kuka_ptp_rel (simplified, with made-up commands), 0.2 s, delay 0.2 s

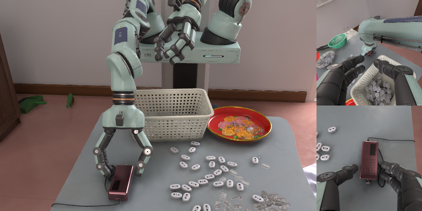R joints -1 89 29 13 145 -69 -60, 932 -153 32, 42 1 -91, 2 -100 0, 61, tips 0 -42 176, 15 41 178, -15 41 178. L joints -49 36 -31 111 142 9 -77, 699 -52 280, 70 -37 -61, -60 -78 -21, 24, tips 0 24 177, 15 -22 178, -15 -22 178. Torso joints 353. Camera 1567 12 572, -88 -9 -47, -10 100 -1

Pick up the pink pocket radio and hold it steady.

R: GRIP(61.5)
